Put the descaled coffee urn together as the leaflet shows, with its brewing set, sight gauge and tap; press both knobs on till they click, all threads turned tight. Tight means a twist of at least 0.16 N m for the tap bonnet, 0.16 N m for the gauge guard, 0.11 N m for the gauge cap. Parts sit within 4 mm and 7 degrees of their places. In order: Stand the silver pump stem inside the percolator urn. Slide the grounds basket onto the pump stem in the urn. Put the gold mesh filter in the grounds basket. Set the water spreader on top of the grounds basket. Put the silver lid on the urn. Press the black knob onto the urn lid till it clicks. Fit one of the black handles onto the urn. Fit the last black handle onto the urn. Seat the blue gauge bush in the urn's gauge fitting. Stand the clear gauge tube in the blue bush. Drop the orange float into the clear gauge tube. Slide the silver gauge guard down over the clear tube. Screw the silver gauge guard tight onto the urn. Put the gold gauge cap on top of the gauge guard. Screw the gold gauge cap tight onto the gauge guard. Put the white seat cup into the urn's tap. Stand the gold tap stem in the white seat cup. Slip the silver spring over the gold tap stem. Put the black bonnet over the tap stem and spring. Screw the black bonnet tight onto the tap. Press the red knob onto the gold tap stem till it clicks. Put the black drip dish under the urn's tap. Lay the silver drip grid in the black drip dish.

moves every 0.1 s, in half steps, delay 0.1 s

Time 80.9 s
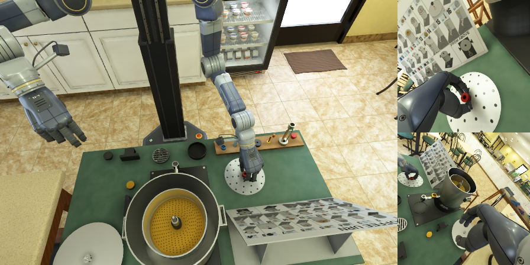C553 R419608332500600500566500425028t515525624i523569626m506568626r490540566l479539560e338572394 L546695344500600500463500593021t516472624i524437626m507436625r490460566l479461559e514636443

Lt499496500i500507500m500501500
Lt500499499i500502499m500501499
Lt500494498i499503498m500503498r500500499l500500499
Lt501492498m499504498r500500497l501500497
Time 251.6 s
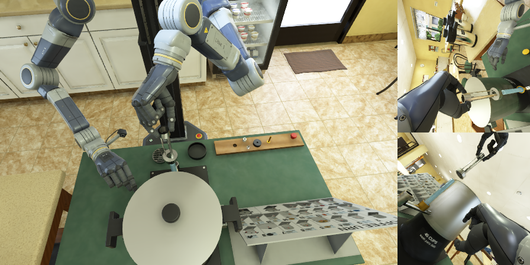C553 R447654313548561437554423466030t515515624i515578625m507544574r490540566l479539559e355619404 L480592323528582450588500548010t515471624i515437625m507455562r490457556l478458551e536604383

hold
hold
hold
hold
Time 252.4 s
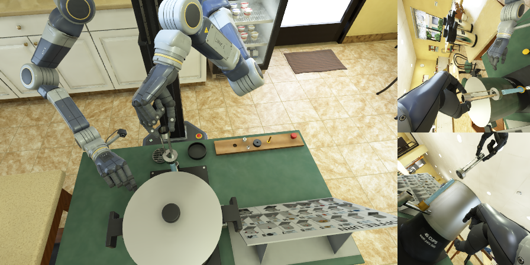C553 R447654313548561437554423466030t515515624i515578625m507544574r490540566l479539559e355619404 L480592323528582450588500548010t515471624i515437625m507455562r490457556l478458551e536604383

L500506502
L500508504
L502512504
L502514504
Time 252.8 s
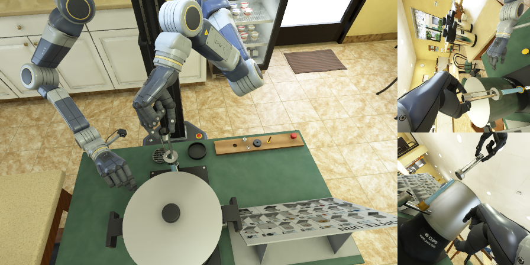C553 R447654313548561437554423466030t515515624i515578625m507544574r490540566l479539559e355619404 L480594323528582450587500548010t515471624i515437625m507455562r490457556l478458551e537606384

L500514504
L500516504498500502500
L500518504
L502516504
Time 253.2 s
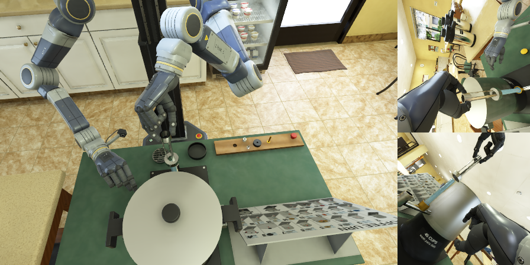C553 R447654313548561437554423466030t515515624i515578625m507544574r490540566l479539559e355619404 L480597323528582449587500548010t515471624i515437625m507455562r490457556l478458551e537608386

L502514502
L502510502
L500508502
L500506502
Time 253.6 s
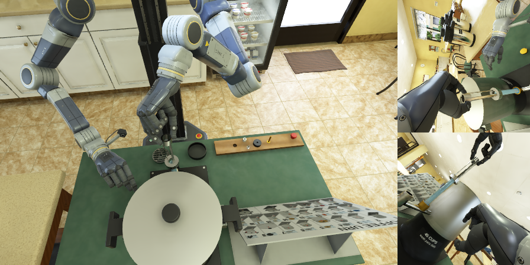C553 R447654313548561437554423466030t515515624i515578625m507544574r490540566l479539559e355619404 L480601323528582449587501549010t515471624i515437625m507455562r490457556l478458551e537611388

hold
L502500504
hold
hold
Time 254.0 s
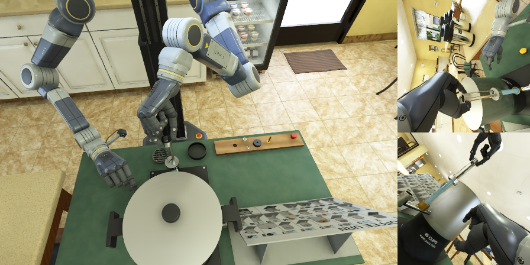C553 R447654313548561437554423466030t515515624i515578625m507544574r490540566l479539559e355619404 L480602324528582449587501548010t515471624i515437625m507455562r490457556l478458551e537612389

L500498502
hold
hold
hold
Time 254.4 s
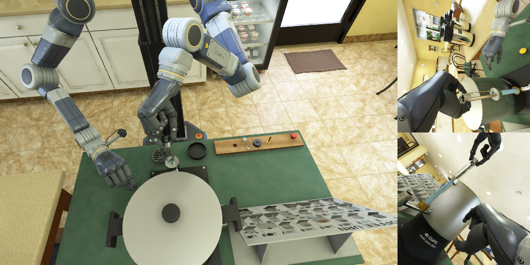C553 R447654313548561437554423466030t515515624i515578625m507544574r490540566l479539559e355619404 L480602324528582449587501548010t515471624i515437625m507455562r490457556l478458551e537612389

hold
hold
hold
hold
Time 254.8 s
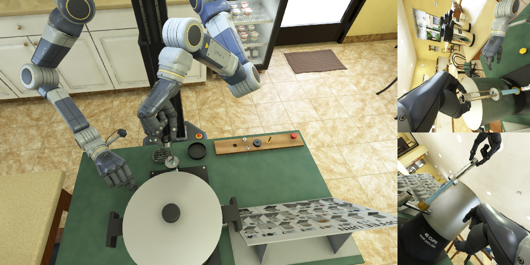C553 R447654313548561437554423466030t515515624i515578625m507544574r490540566l479539559e355619404 L480602323528582449587501548010t515471624i515437625m507455562r490457556l478458551e537612389

Lt502487497
hold
L502500502
L502502502
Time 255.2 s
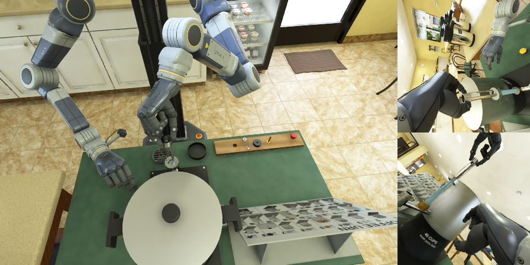C553 R447654313548561437554423466030t515515624i515578625m507544574r490540566l479539559e355619404 L480602323528582449587501548010t515471624i515437625m507455562r490457556l478458551e537612389

L502504502
L500504502
L500506502
hold
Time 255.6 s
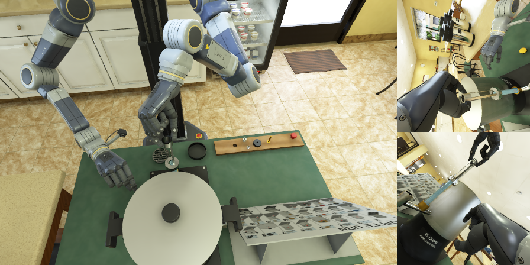C553 R447654313548561437554423466030t515515624i515578625m507544574r490540566l479539559e355619404 L480603323528581449587501548010t515471624i515437625m507455562r490457556l478458551e537612389

hold
hold
hold
hold
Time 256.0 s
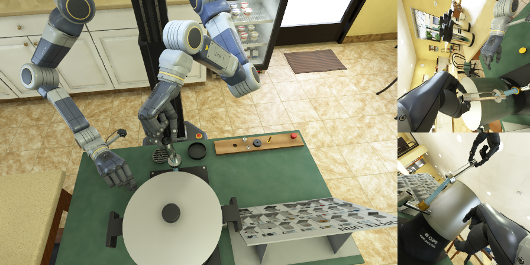C553 R447654313548561437554423466030t515515624i515578625m507544574r490540566l479539559e355619404 L480603323528581449587500548010t513471624i515437625m507455562r490457556l478458551e537612389

hold
hold
Lt505487496i502512496
hold
hold
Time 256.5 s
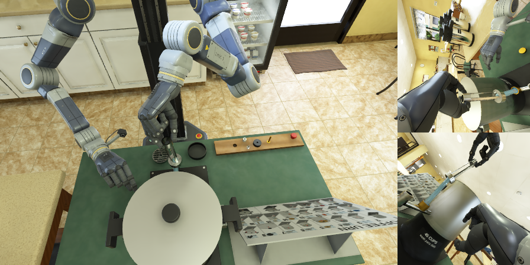C553 R447654313548561437554423466030t515515624i515578625m507544574r490540566l479539559e355619404 L480603323528582449587500548010t514471624i515437625m507455562r490457556l478458551e537612389

hold
hold
L502498502
L502496502
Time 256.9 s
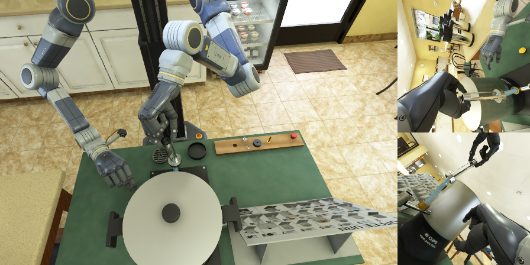C553 R447654313548561437554423466030t515515624i515578625m507544574r490540566l479539559e355619404 L480603323528582449587500548009t514470624i515436625m507455562r490457556l478458551e537612389

hold
L500496502
L500494504
hold
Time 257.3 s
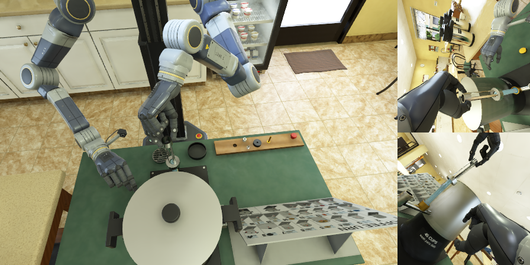C553 R447654313548561437554423466030t515515624i515578625m507544574r490540566l479539559e355619404 L480602323528582449587500548010t517471624i515437625m507455562r490457556l478458551e537612389

L500494502
hold
L502496502t500488497
hold
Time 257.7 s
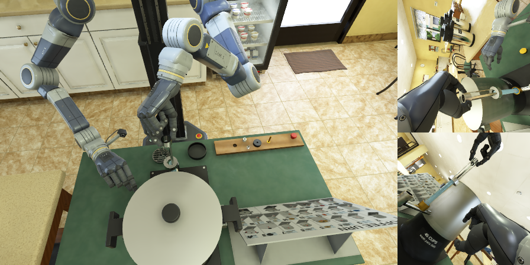C553 R447654313548561437554423466030t515515624i515578625m507544574r490540566l479539559e355619404 L480602323528582449587501548010t517471624i515437625m507455562r490457556l478458551e537612389

hold
hold
hold
hold
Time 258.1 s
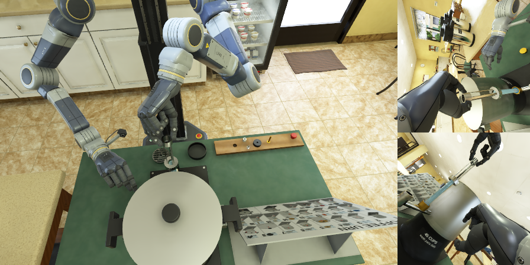C553 R447654313548561437554423466030t515515624i515578625m507544574r490540566l479539559e355619404 L480602323528582449587501548010t517471624i515437625m507455562r490457556l478458551e537612389

hold
hold
hold
hold
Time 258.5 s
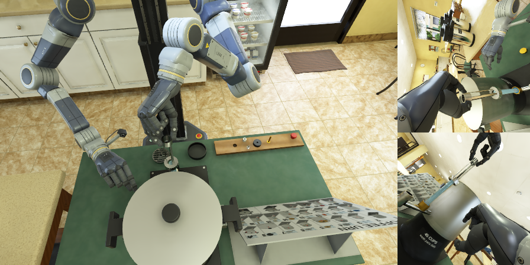C553 R447654313548561437554423466030t515515624i515578625m507544574r490540566l479539559e355619404 L480602323528582449587501548010t517471624i515437625m507455562r490457556l478458551e537612389

hold
hold
Lt499488497
hold
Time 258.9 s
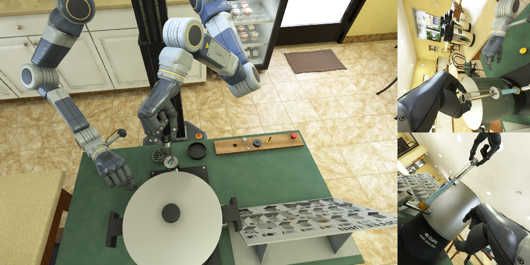C553 R447654313548561437554423466030t515515624i515578625m507544574r490540566l479539559e355619404 L480602323528582449587501548010t517471624i515437625m507455562r490457556l478458551e537612389

hold
hold
hold
hold
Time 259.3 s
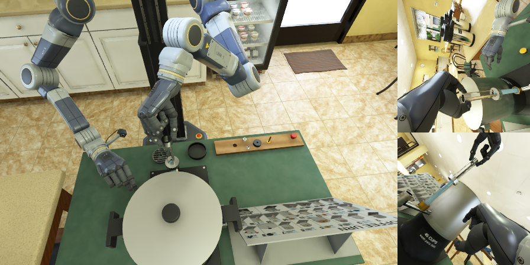C553 R447654313548561437554423466030t515515624i515578625m507544574r490540566l479539559e355619404 L480602323528582449587501548010t515471624i515437625m507455562r490457556l478458551e537612389

hold
hold
hold
L502500500
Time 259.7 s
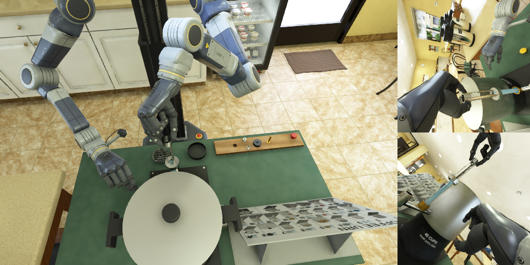C553 R447654313548561437554423466030t515515624i515578625m507544574r490540566l479539559e355619404 L480602323528582449587501548010t515471624i515437625m507455562r490457556l478458551e537612389

L502502500
L500504502
L500504504
L500504504
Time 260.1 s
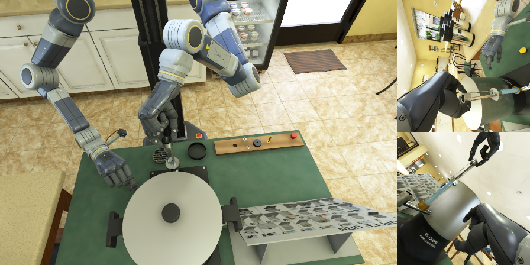C553 R447654313548561437554423466030t515515624i515578625m507544574r490540566l479539559e355619404 L480603323528581449587501548010t515471624i515437625m507455562r490457556l478458551e537612389

hold
L502502502
hold
hold
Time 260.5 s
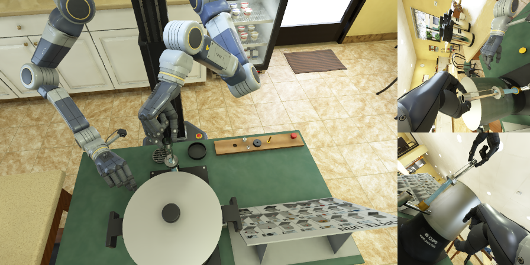C553 R447654313548561437554423466030t515515624i515578625m507544574r490540566l479539559e355619404 L481603323528582449587501548010t515471624i515437625m507455562r490457556l478458551e537613390

L500498502
hold
hold
hold
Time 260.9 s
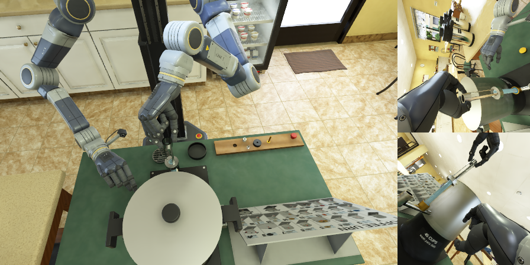C553 R447654313548561437554423466030t515515624i515578625m507544574r490540566l479539559e355619404 L480603323528582449587501548010t515471624i515437625m507455562r490457556l478458551e537613389

hold
hold
hold
hold
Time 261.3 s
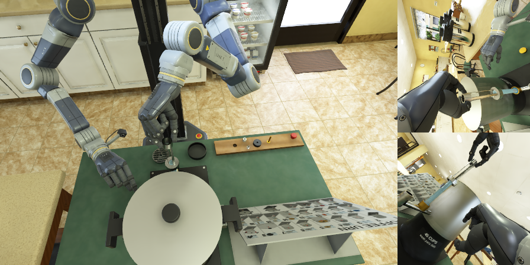C553 R447654313548561437554423466030t515515624i515578625m507544574r490540566l479539559e355619404 L480603323528582449587501548010t515471624i515437625m507455562r490457556l478458551e537613389

hold
L500502504
L500510504500500498500t502487497i502512497
L500520504e505508511
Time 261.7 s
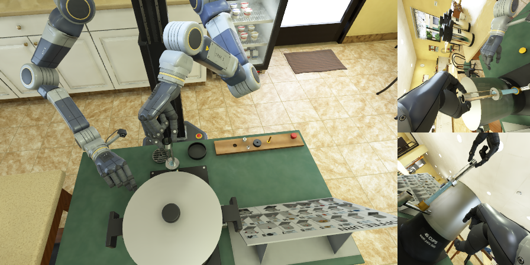C553 R447654313548561437554423466030t515515624i515578625m507544574r490540566l479539559e355619404 L480604323528581449588500548010t515471624i516437625m507455562r490457556l478458551e537613390

L500530502e504516517
L500542502e501528526
L502552502e498534534
L502556504498500500500e498536538
